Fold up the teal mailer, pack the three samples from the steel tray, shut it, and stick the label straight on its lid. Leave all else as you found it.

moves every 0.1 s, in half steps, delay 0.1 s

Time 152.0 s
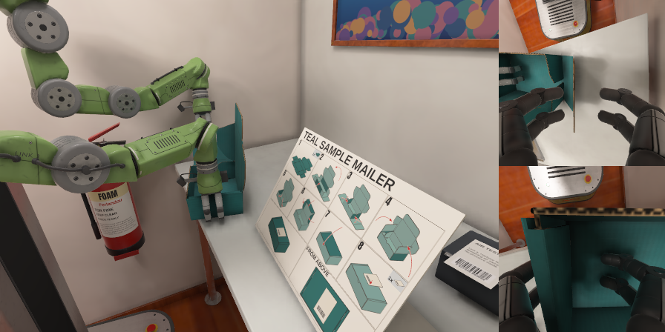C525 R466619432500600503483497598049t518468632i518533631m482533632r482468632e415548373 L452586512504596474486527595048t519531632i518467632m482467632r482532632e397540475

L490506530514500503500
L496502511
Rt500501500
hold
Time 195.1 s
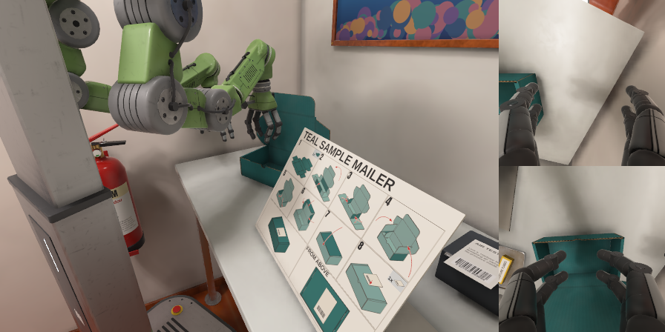C525 R507576477501600500432501573045t518470647i518531646m482531646r482469646e473535412 L462585520501600501431500573126t518574646i518426646m482426646r482574647e404539469

R551502472500498500500 Lt500487500i500512500m500512500r500488499
R573502458500496500500 Li500508500m500509500r500491500
R585498447500496500500 Lt500493502i500512503m500512503r500488503
R588496440 Lt500504500i500501500m500501500r500498500
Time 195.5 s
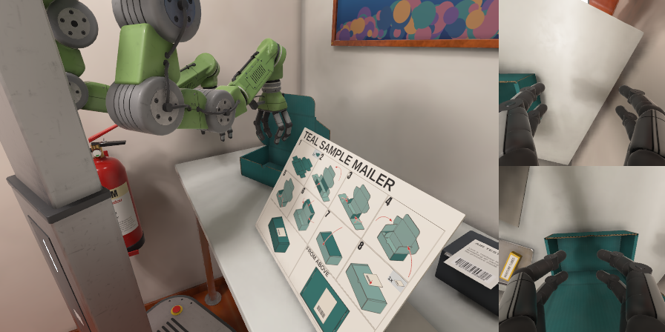C525 R518576472500600500430500572046t518470647i518531646m482531646r482469646e476536411 L462585520501600501431500573109t518562646i518437647m482437647r482563646e404539470

R588490437500504500500 Lt500502500i500501500m500501500r500499500
R587484436500508500500 Lt500500499i500499498m500499498
R587480436500514497500 Lt500495500i500505500m500505500r500494500
R585478437500520497500 Lt500482502i500525501m500525501r500474501
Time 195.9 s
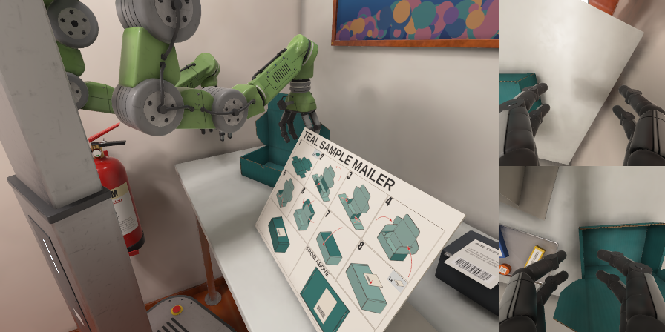C525 R537574459499600500432499573046t518470647i518531646m482531646r482469646e483535409 L462585520501600501431500573106t518562647i518440647m482440647r482560647e404539470

R588484440499522498500e545474497 Lt500499500i500499500m500499500r500501500e501502502
R592490442499520498500e553474501
R594502448499516498500e558482502
R597510453499514498500e564490502
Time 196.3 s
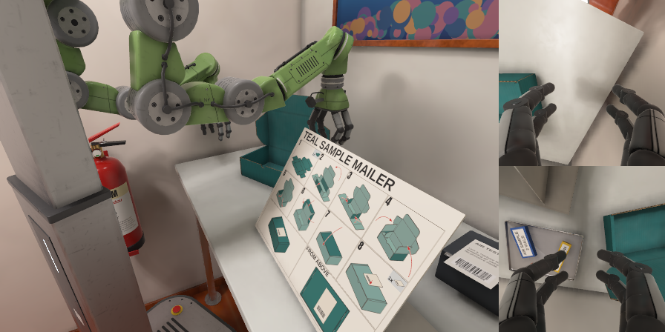C525 R557571446499600501443499582046t518470647i518531646m482531646r482469646e493530408 L462585520501600501431500573094t518556647i518447648m482446648r482553648e404540470

R598516457500514497500 Lr500502499
R598518457499512496500
R598518457499512496500
R596520459499512496500
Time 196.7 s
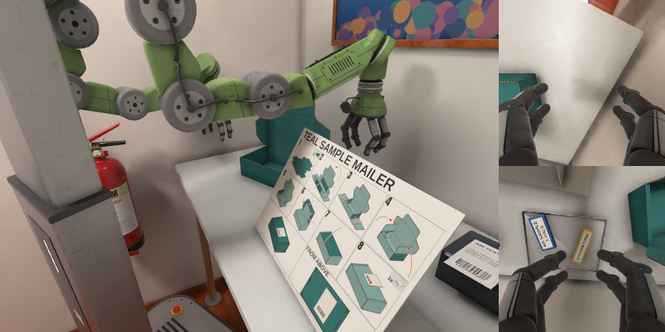C525 R578575436499600500452499588046t518470647i518531646m482531646r482469646e508528408 L462585520501600502431500573103t518560647i518441647m482440647r482559647e404540470

R591528462499512496500
R584540465500510497500
R563558474
R540570483501502494500
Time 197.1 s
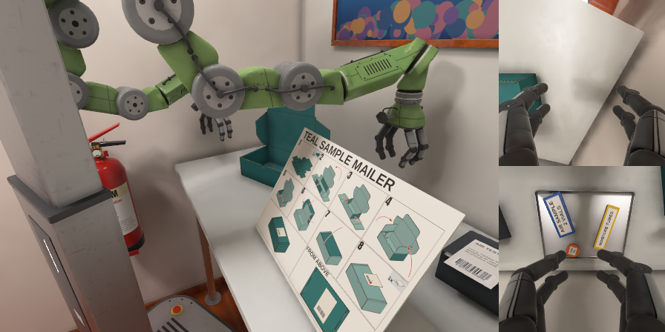C525 R598582427498600500459499591046t518469647i518531646m482531646r482469646e525523407 L462585520501600502431500573103t518560647i518441647m482440647r482560647e404540470

R520560493
R506538498
R500516500
R497504502
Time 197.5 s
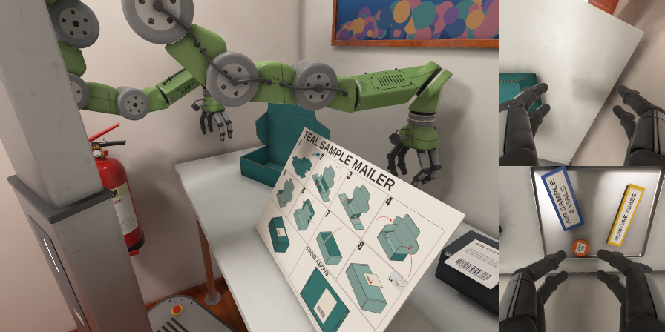C525 R605594424499600500460499592046t518469647i518531646m482531646r482469646e530524406 L462585520501600501431500573103t518560647i518441647m482440647r482560647e404540470

hold
hold
R497498500
hold
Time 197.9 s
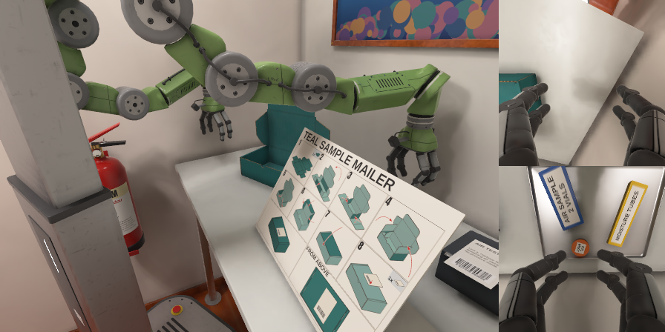C525 R605595425500600500460500592046t518469647i518531646m482531646r482469646e530525407 L462585520501600501431500573103t518560647i518441647m482440647r482560647e404540470

hold
R496496501 L496498501
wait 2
L497500500
hold
R494504499
R493516498
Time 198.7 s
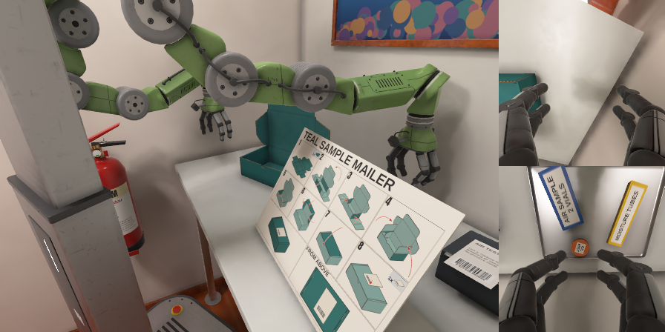C525 R605595425500600500460500592046t518469647i518531646m482531646r482469646e530525407 L462585520501600501431500573103t518560647i518441647m482440647r482560647e404540470

R494536495
R495560494500502500500
R495568494
R495560496
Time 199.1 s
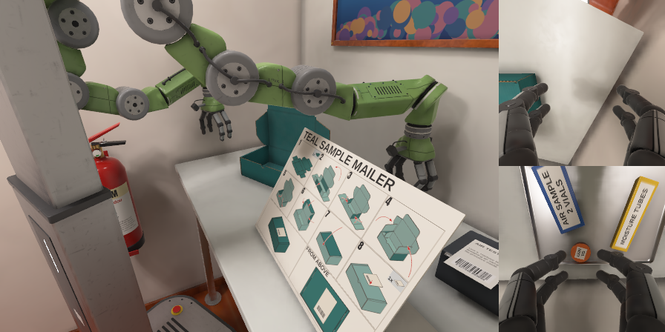C525 R604603424500600500461500592046t518469647i518531646m482531646r482469646e530527406 L462585520501600501431500573103t518560647i518441647m482440647r482560647e404540470

R497544500499500498500
R497530500
R497514500
hold
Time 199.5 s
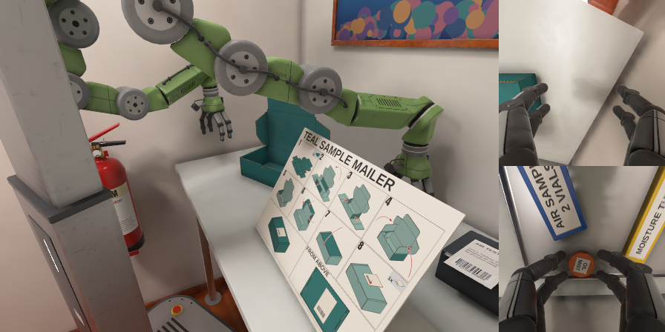C525 R604614424499600500461500592046t518469647i518531646m482531646r482469646e533526407 L462585520501600501431500573103t518560647i518441647m482440647r482560647e404540470

R497498500
hold
hold
Rt500506500i500495500m500495500r500505500
